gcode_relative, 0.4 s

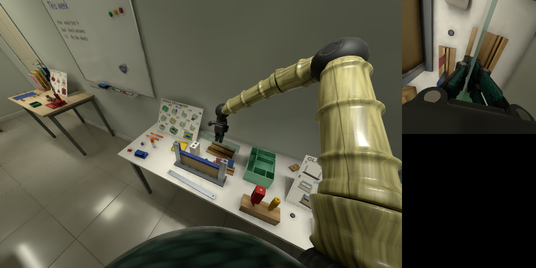R 782 -231 178, 1 0 -100, 78 -63 1, 6. Base. Camera 133 -13 826, 74 -10 -66, -14 -99 0

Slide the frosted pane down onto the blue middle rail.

G91 G1 X-40.8 Y52.2 Z66.1 A0.1 B0.0 C1.2 S0.0
